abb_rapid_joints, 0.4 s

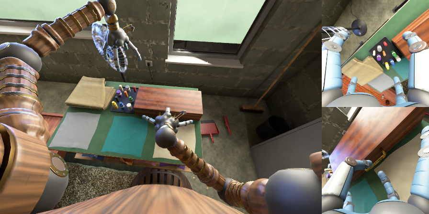R joints -88 -14 31 140 150 104 48, 452 -9 947, 67 -3 -74, -74 3 -67, 32, tips 0 -27 178, 144 0 159, 0 25 177, -142 0 161. L joints 43 86 -82 81 85 -97 128, 787 300 1120, 0 0 -100, 0 -100 0, 195, tips 0 110 179, 110 0 179, 0 -110 179, -110 0 179. Torso joints 401. Camera 103 5 1632, 53 4 -85, 7 -100 0
T_ROB_R: MoveAbsJ [-88.2,-13.9,30.7,140.2,149.7,103.8,48.1], vmax, fine, tool0;
T_ROB_R: g_MoveTo 31.9;
T_ROB_R: Set_thumb [0.0,-26.5,177.7];
T_ROB_R: Set_index [144.1,0.0,158.9];
T_ROB_R: Set_middle [0.0,24.9,177.3];
T_ROB_R: Set_ring [-141.6,0.0,161.5];
T_ROB_L: MoveAbsJ [43.2,86.3,-82.0,81.3,85.1,-97.3,127.6], vmax, fine, tool0;
T_ROB_L: g_MoveTo 195.4;
T_ROB_L: Set_thumb [0.0,109.7,178.8];
T_ROB_L: Set_index [109.8,0.0,178.8];
T_ROB_L: Set_middle [0.0,-109.7,178.9];
T_ROB_L: Set_ring [-109.8,0.0,178.8];
Set_torso [401.5];

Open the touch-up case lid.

T_ROB_R: MoveAbsJ [-86.2,-14.0,29.6,138.9,150.2,101.9,48.2], vmax, fine, tool0;
T_ROB_R: g_MoveTo 28.8;
T_ROB_R: Set_thumb [0.0,-23.8,177.4];
T_ROB_R: Set_index [145.5,0.0,157.8];
T_ROB_R: Set_middle [0.0,22.7,177.9];
T_ROB_R: Set_ring [-145.9,0.0,157.8];
